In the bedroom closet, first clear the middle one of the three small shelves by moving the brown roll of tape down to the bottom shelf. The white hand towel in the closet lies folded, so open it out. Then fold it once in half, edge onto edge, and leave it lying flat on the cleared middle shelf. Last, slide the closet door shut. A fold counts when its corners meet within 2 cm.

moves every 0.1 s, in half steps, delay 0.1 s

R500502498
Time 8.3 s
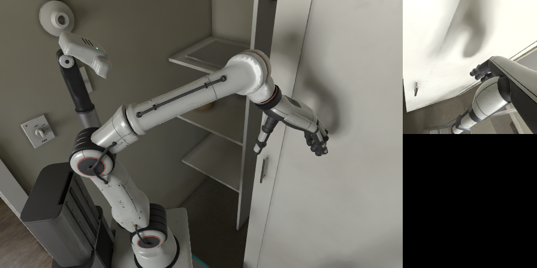C540 R557628391501600500599499513136t521485675i530648677m506649678r482650673l460647646e432608367

Rt500498500i500503499m500501500
Rt500488495i500515493m500508495r500504498l500501499
R498502500t499477488i500524485m500519487r500509494l499508495
Rt500470480i500531474m500530478r500522485l498519485
Rt501475481m500527478r500530477l496530474
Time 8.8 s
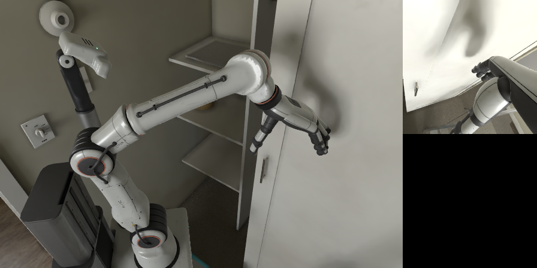C540 R557628391501600500599499513136t521468668i530666668m506662669r482656669l460650644e433608367

Rt500485485m500513486r500522481
Ri500505493m500507491r500509490l498513486
Ri500502497r500506493l499506493
Rt500500499i500499501m500501500r500502498l500503497
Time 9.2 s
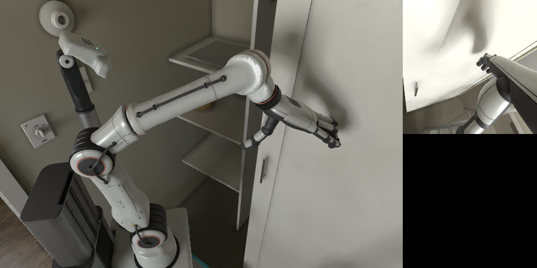C540 R557628391501600500599499513136t521448650i530684648m505683650r482681648l457674622e432608367

R493514514500500502500t500506504i500492508m500493508r500494507l503492508
R480534537500498506500t500510509i500488512m500488512r500488512l503489512
R467554560499496512500t500512512i500488512m500488512r500488512l503488512
R456568580497496514500t500511510i500488511m500488511r500487511l500493506
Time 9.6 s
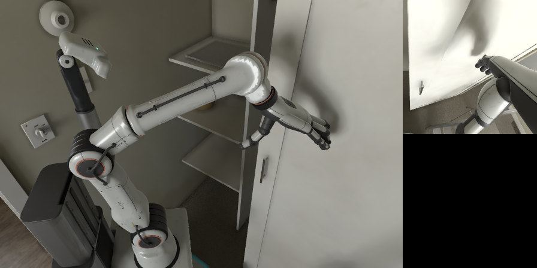C540 R554633397498600499599503514136t521455655i530675657m505676658r482675655l460665632e432609366

R445576587497496516500t500511507i500488510m500488510r500488510l500494505
R439576587497498516500t500510506i500494505m500493506r500494504l499498502
R435576583497500514500i500494504m500494504r500495503
R433578583495500512500t500504502r500498501
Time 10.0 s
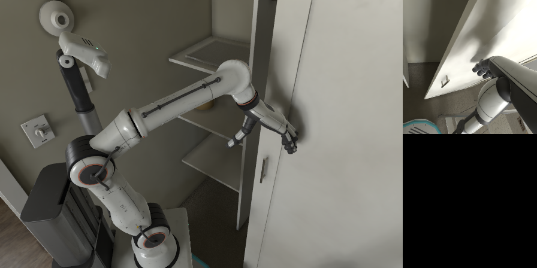C540 R542649415486599496598514515136t521469666i530663668m506664669r482663665l461656639e432609361

R434580579494502508500t500502501i500497502m500497502
R434584575494504506500t500501501m500499500
R442588579496504498500t500502500i500495502m500497501
R453588584497502486500t500497498i500499500m500499500
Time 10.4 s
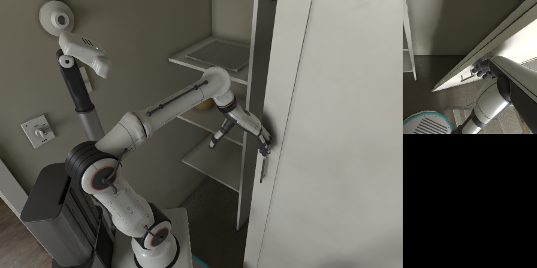C540 R527666433482598491598519512136t521472668i530660670m506660671r482661666l460658639e436609355

R469582592501498476500t500501500m500501500
R486568607508488466500
R495552622512476465500t501502501i500501500
R493536622518472467500
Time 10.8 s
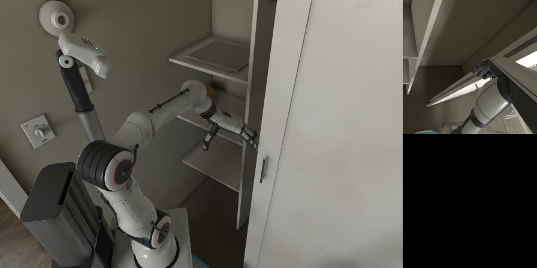C540 R523682455505600492599496515136t521473668i530659670m505660671r482661666l460658639e444608356

R484524619523468473500
R474518619525466477500
R464514614527466483500
R452514612527464489500
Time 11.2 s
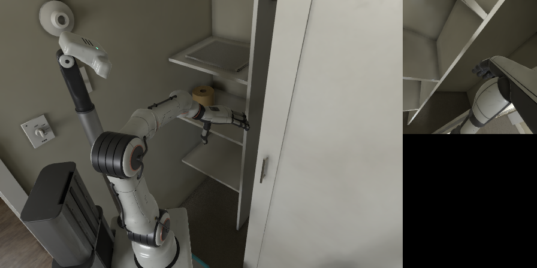C540 R519687483525596510590473536136t522473668i530660670m506661671r482661666l460658639e449607363

R442516605526464495500
R436518601524466499500
R429522596524470505500
R425524590523472511500
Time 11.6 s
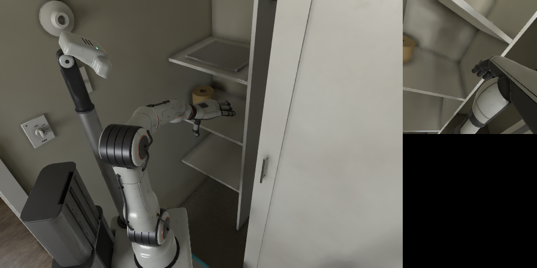C540 R505691508523592532577463552136t522473668i530660670m506661671r482661666l460658639e451607371

R421528584523474517500
R419532584521478525500
R427536582518486529500
R435536587518490533500
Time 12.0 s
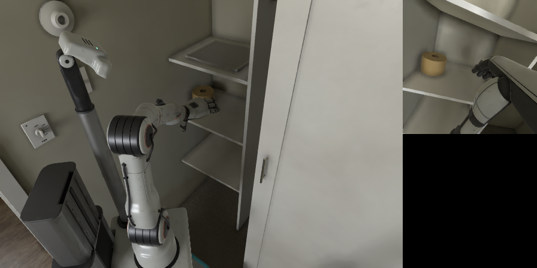C540 R486697528503588547572466560136t522473668i530660670m506661671r482661666l460658639e452607381

R465528592515494527500
R505514598507498514500
R531502602
R538498604504500500500
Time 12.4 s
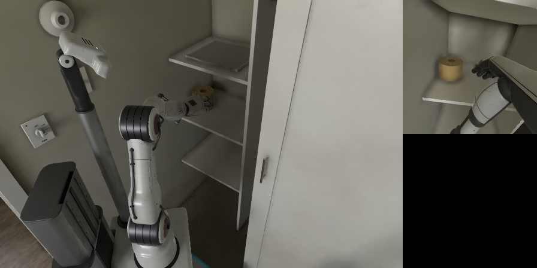C540 R479703549487585552575474561136t522473668i530659670m506661671r482661666l460658639e454612399

R539496602
R540496604
R540496604
R540496604
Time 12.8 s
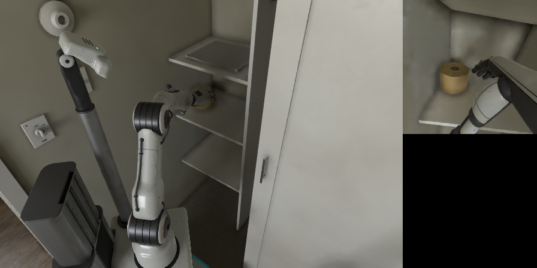C540 R485704572486584552574474562136t522473668i530659670m506661671r482661666l460658639e458621418

R542494604
R543494600
R539494590504500498500
R534496576
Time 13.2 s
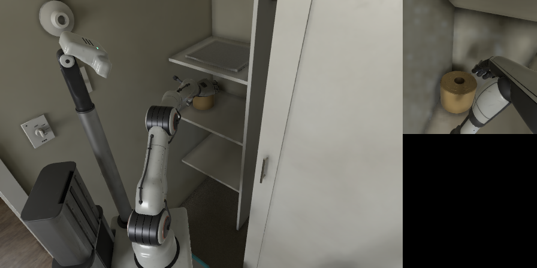C540 R492704594486585552574474562136t522473668i530659670m506661671r482661666l460658639e462636435

R527496548
R519494519
hold
R508496498504502500500
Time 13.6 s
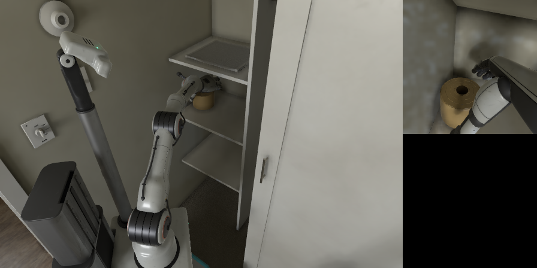C540 R495704603486584552574473562136t522473668i530659670m506661671r482661666l460658639e464648444

hold
hold
hold
R502498496
R502498494
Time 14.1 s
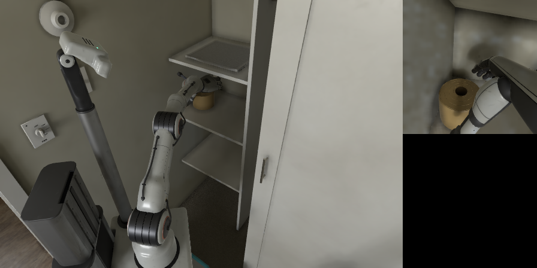C540 R496703603487583553574473561136t522473668i530659670m506661671r482661666l460658639e465648444

hold
hold
hold
R498514506t499502502i500498502m500497502r500497502l500497502
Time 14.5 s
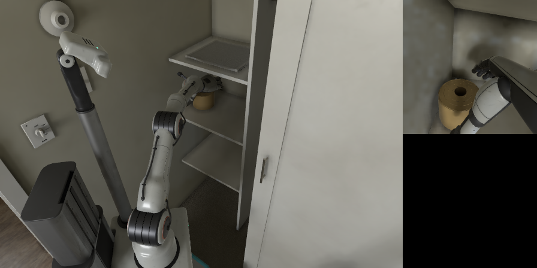C540 R496703603487583554574473561136t522473668i530659670m506661671r482661666l460658639e465648444

R495526516t499504503i500495503m500495503r500495503l500495504
R495534522500502500500t500505503i500494503m500495503r500495503l500495504
R495532522t500505503i500495503m500495503r500496503l500496503
R497532520t500504501i500498501m500499500
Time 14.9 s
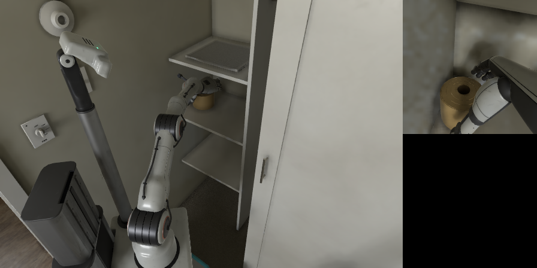C540 R496708607487584553575473561136t521477671i530654673m506656674r482656669l460653642e465653447

R497532520500502498500t500513503i500493502m500497500
R497528518t500501500i500499500m500501500
R495526516502502500500t500506502i500495502m500497501r500494502l500496502
R498518508t500513503i500491503m500495501l500496503
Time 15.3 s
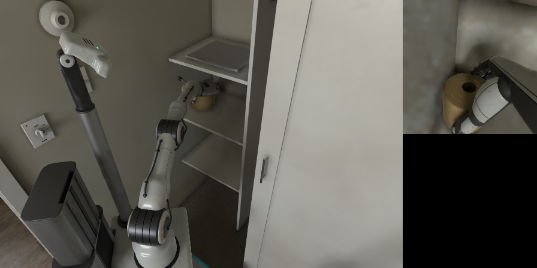C540 R495715611488584553575473560136t521484673i530652675m506654675r482654671l460651644e464663452

Rt500517503i500489503m500494501
Rt500513503i500491503l500498501
Rt500507502i499492503m500500501r500499500
Rt500501500i499494502m500502500
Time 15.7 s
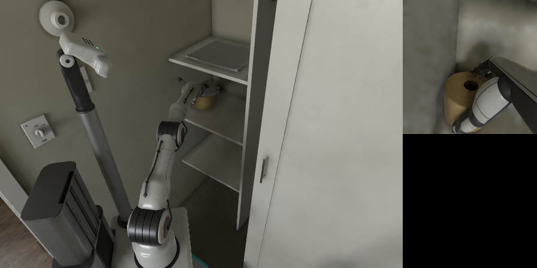C540 R495716612488584554575473560136t521488675i530652675m506648676r482649673l460646646e464666453

Rt500498499i499496501
Rt500508502i499492503m500499501
Rt501523504i499486504m500495501
Rt501534504i499481504m500492501
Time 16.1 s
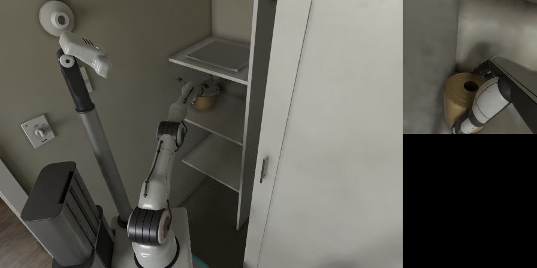C540 R495716612488583554575472560136t521486674i530650676m506649676r482648673l460645646e464666453

Rt501533504
Rt501534505i499477507m500493502r500496500l500498502
Rt501539505i499468505m500486501r500492500l500495503
Rm500486501r500489500l501492504
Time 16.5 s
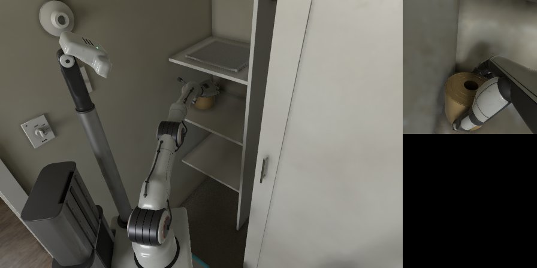C540 R495716612488584554575473560133t521492676i530651676m506643678r482645672l460644647e464666453

hold
Rt501540504i499473504m500491501
R496494496
R494476492
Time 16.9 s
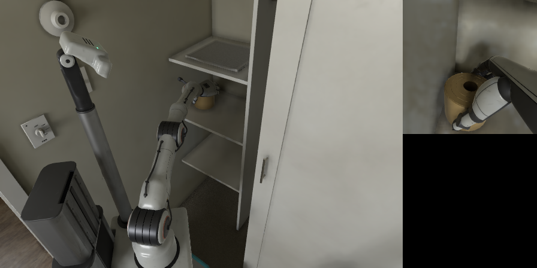C540 R495716612488584553575473560129t522492677i530645677m506640678r482636672l461637651e464666453

R491468477502502498500
R488470459502502496500
R485480443500502496500
R483490439500502498500
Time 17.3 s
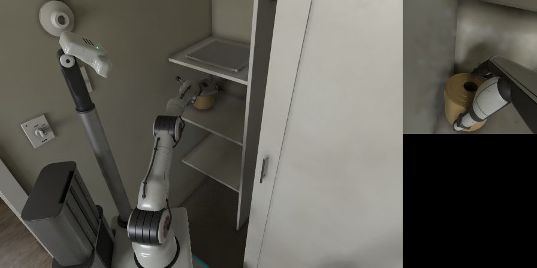C540 R493712607490583554576471559129t520492677i530644677m506640678r482636672l461637651e463656449

R478494429500504498500
R473496414498504496500
R471494400498504496500t503539503
R470494390500504496500
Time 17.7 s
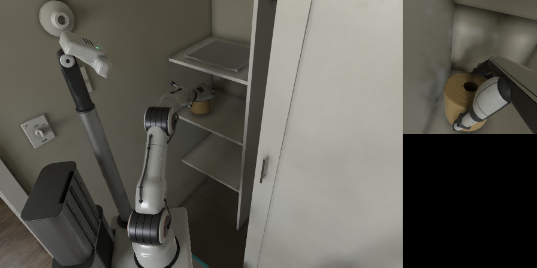C540 R488711591493583555576469557129t520492677i530644677m506640678r482636672l461637651e459639438

R468496386500504496500
R468498386498506494500
R468498386496506496500
R468498386496506496500
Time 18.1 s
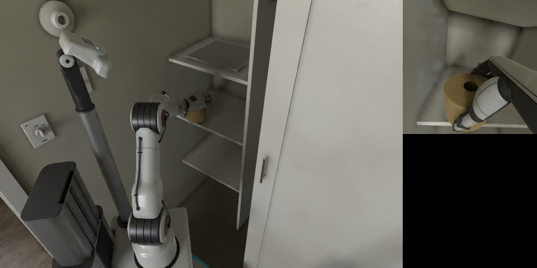C540 R481710567498582557577465553129t520492677i530644677m506639678r482636672l461637651e455623421

R470500388496504496500
R468510392496504496500t504538503
R467534410492504500500
R465572444486504503500
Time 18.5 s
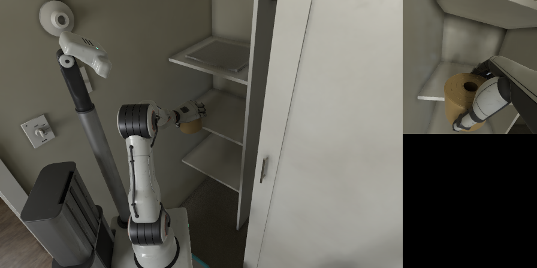C540 R475710546503583556578463551129t520492677i530644677m506639678r482636672l461637651e451613404

R465604476482504507500
R468620498482504507500
R474622507482504507500
R478620505481506509500
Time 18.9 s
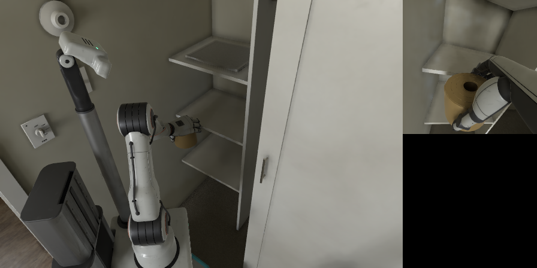C540 R466734539501589546581473552129t521491677i530644677m506639678r482636672l461637651e448617411

R484620503485508509500
R490620501488510507500
R496624502488514505500
R502624506492516504500
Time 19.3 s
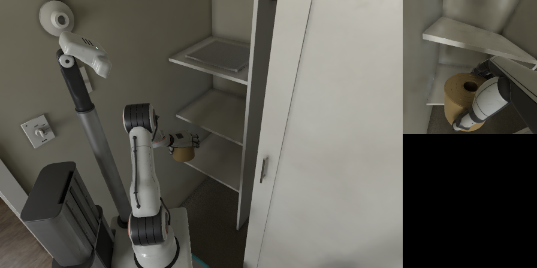C540 R463762539498594535586484548129t522491677i530644677m506639678r482636672l461637651e445628428

R508622506494518504500
R512622507496520504500
R515618511498518502500
R521612515500518500500
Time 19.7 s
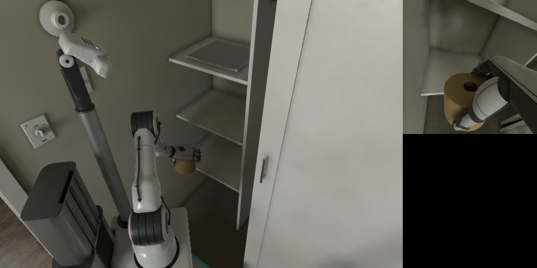C540 R464790541499595530592489537129t522492677i530644677m506639678r482636672l461637651e443647444

R534590530506514498500
R549554553512506495500t501537503
R562524573516500495500
R568510582516498495500
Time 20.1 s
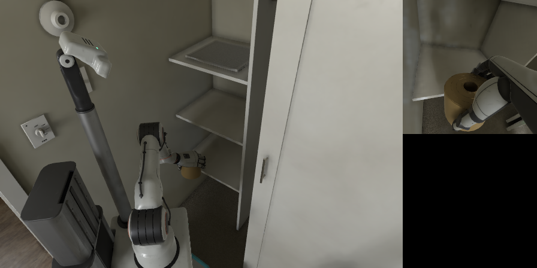C540 R473807551503594534595486529129t521492677i529644677m506639678r482636672l461637651e444668454

R570506582516496493500
R570506584518496493500
R568506582520498493500
R568506582518498493500
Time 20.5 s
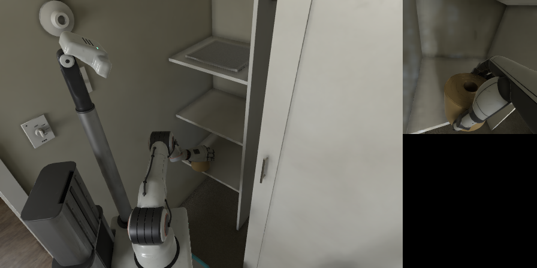C540 R488810569505589544593480530129t521492677i530644677m506639678r482636672l461637651e452683458

R558506571516498493500
R543508552514498495500
R526514531510498497500
R511518515
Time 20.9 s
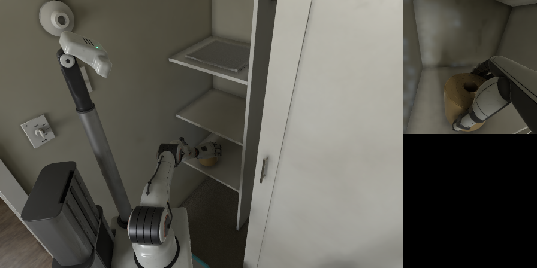C540 R499813583507585552592474529129t521492677i530644677m506639678r482636672l461637651e458701459

R502516504
R500506500
hold
hold
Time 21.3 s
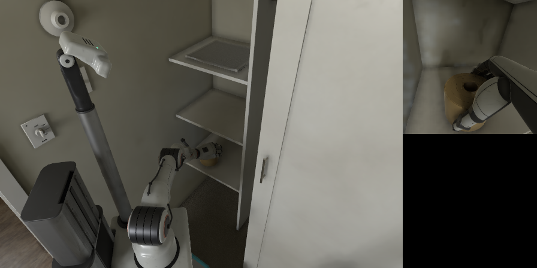C540 R500816584507584554592474529129t521491677i530644677m506639678r482636672l461637651e459707458

R500504500t502529504i499479504m500493501
Rt501511502i500492502m500497500
Rt500499500i500501500m500501500
Ri500501500r500502500l500501500
R498504498t499500500i500501500m500502500r500503500l500502499
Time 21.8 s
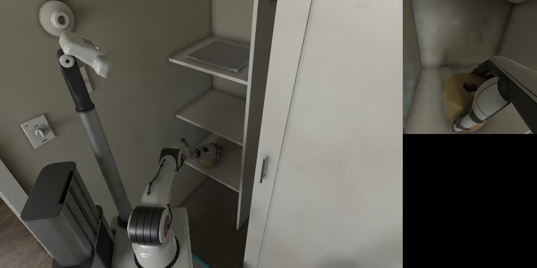C540 R500816585507584554592474529133t521489676i530646677m505640678r482636672l461637651e460707458

Rt499500500i500500501m500502500r500504500l500503499
Rt500498499i500502500m500505500r500506500l500504498
Rt500491495i500505498m500512497r500515498l499510495
Rt500486493i500508496m501515495r500516496l499510494
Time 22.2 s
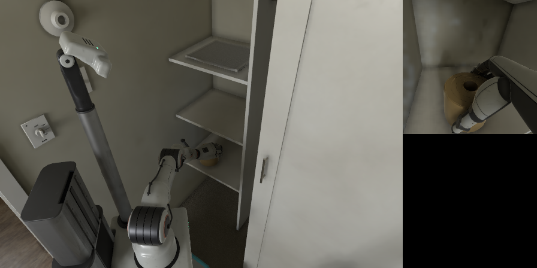C540 R500816585508584554592473529136t521486676i530652675m505644678r482641673l461639650e459708458

Rt500490495i500506496m500509496l501506496
R500498500t500498499i500502498l501505497
Ri500498500m500499500l499507496
Ri500497501
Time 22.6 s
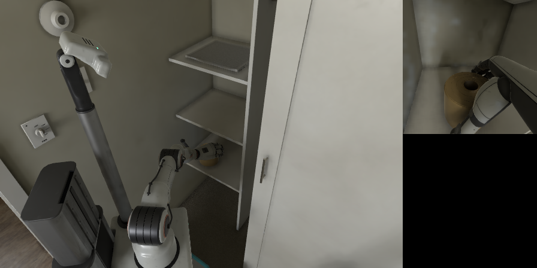C540 R500817585508584554592473529136t521475670i530659671m505657674r482656669l462645647e459708458

Ri500498501l499505497
hold
hold
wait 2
R500500500
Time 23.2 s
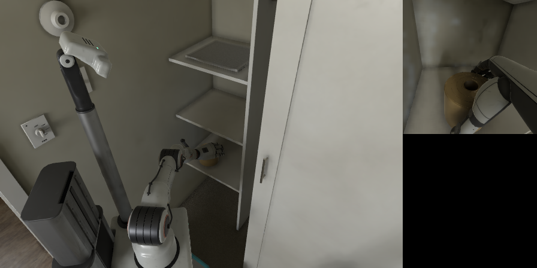C540 R500816585508584554592473529136t521477671i530656673m506656674r482657669l461653642e459708458

hold
R498502500
hold
hold
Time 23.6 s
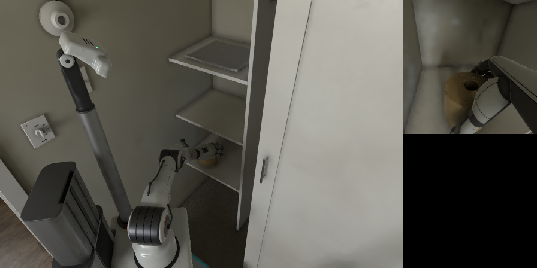C540 R500817585508584554592473529136t521477671i530656673m506656674r482657669l461653642e459709458

R498474494
R495448490
R491428489
R487434481
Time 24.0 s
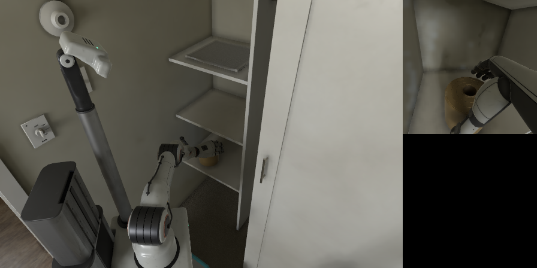C540 R499809584508584554592472529136t521477671i530656673m506656674r482657669l461653642e459701459

R470444460494502502500
R453460437488504505500
R440472425484504507500
R434480416482502507500
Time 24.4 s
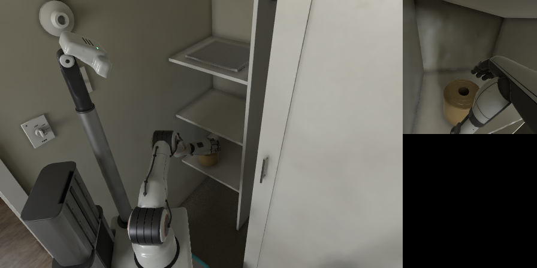C540 R491798574507586550593476528136t521477671i530656673m506656674r482657669l461653642e455681458

R433484414480502505500
R433484414480504505500
R434484416482504507500
R438486421482502507500
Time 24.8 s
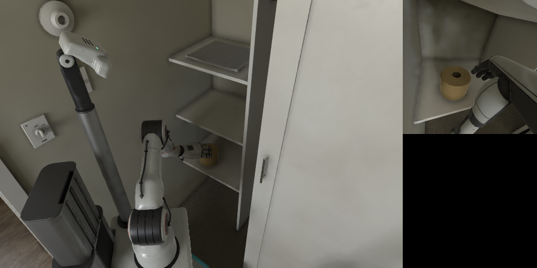C540 R476794555505592539594483528136t521477671i530656673m506656674r482657669l461653642e448664453

R451488437484502505500
R464492454488502505500
R483498475
hold
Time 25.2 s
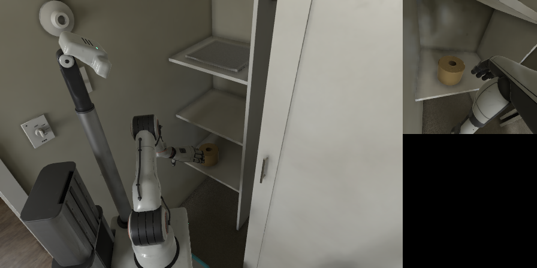C540 R466792543502595531595489528136t521477671i530656673m506656674r482657669l461653642e442654448

R500502498
hold
R500500498
R502494498e500492498
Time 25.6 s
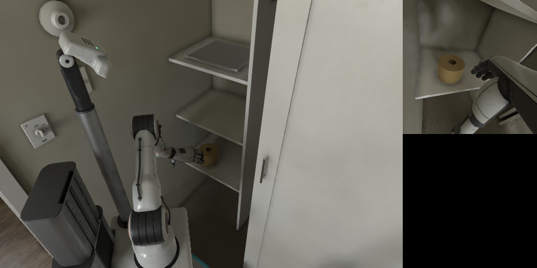C540 R466792543502595530595489528136t521477671i530656673m506656674r482657669l461653642e442654448

R502482498e500480500
R500470498e500466500
R500460498e500458500
R500452498e500452496
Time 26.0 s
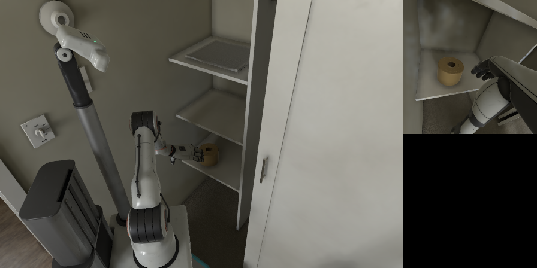C540 R466787542502595530595490528136t521477671i530656673m506656674r482657669l461653642e442650448

R500452498e500452496
R500454498e500454498
R500458498e500456500
R500460500e500458500
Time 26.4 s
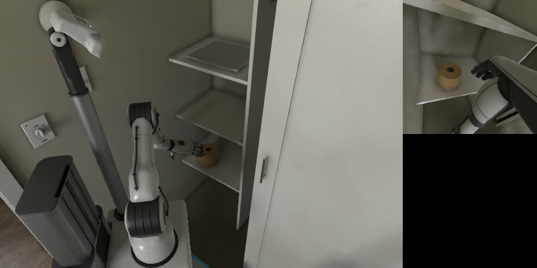C540 R466777542502595530595489528136t521477671i530656673m506656674r482657669l461653642e442639447

R502462500e500460500
R502462498e500460500
R500462498e500458500
R500458498e500456500
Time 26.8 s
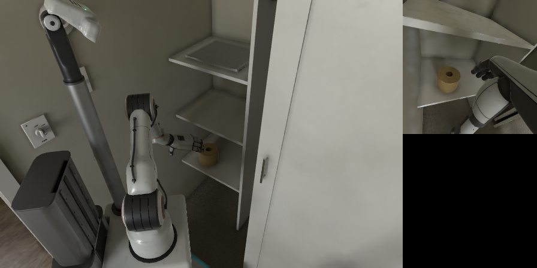C540 R466767542502595530595490528136t521477671i530656673m506656674r482657669l461653642e442630447

R500460498e500456500
R500458498e500456498
R500462498e500460500
R502468498e500464502
